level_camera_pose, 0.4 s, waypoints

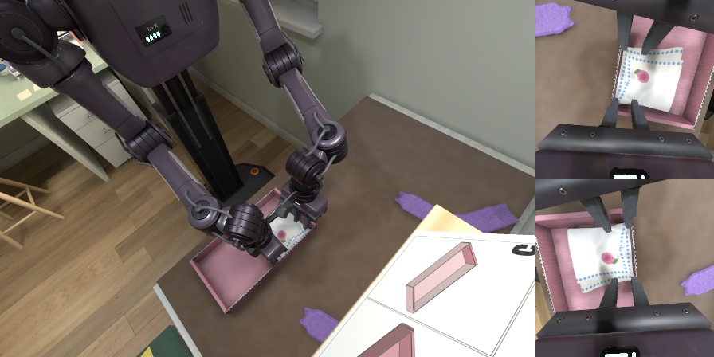R -72 651 194, 18 98 6, 65 -8 -76, 23. L 4 650 263, -7 98 -18, -73 7 68, 22. Base. Camera 736, -12 84 53, 99 14 0
R482663298518598506565492424023 L501663316493598482427507568022 B500500500

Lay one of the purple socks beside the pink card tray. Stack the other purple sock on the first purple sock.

R482661298520598505559492420024 L502661316494598479422509562022
